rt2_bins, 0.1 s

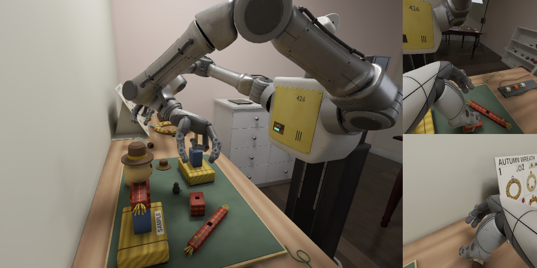R 657 -307 938, 39 33 -86, 64 -76 0, 50, tips 13 18 134, 26 84 136, 7 83 136, -11 43 71. L 527 137 951, 12 69 -71, 99 -16 1, 50, tips 13 -17 134, 26 -83 135, 7 -84 136, -11 -43 71. Base. Camera 665 553 1156, -31 -90 -31, -95 31 3

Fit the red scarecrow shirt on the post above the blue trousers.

0 128 128 128 128 128 128 132 128 128 128 128 128 128 128 128 128 128 128 128 128 125 115 133 129 125 132 128 128 128 128 128 128 128 128 128 128 128 128 128 128 128
